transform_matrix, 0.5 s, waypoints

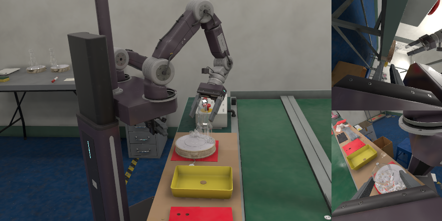R 187 -295 139, -68 -20 -70, -28 96 -1, 85. L 164 -50 1, -17 -99 -1, 1 -1 100, 22. Camera -670 -1304 661, 53 78 -35, 81 -58 -6
right matrix: -0.679 -0.276 -0.680 0.187 -0.190 0.961 -0.200 -0.295 0.709 -0.007 -0.705 0.139; gripper: 0.085
left matrix: 0.985 0.009 -0.170 0.164 -0.170 -0.013 -0.985 -0.050 -0.011 1.000 -0.011 0.001; gripper: 0.022

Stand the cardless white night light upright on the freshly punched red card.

right matrix: -0.679 -0.276 -0.680 0.231 -0.190 0.961 -0.201 -0.282 0.709 -0.007 -0.705 0.185
left matrix: 0.985 0.008 -0.170 0.164 -0.170 -0.014 -0.985 -0.050 -0.010 1.000 -0.012 0.001
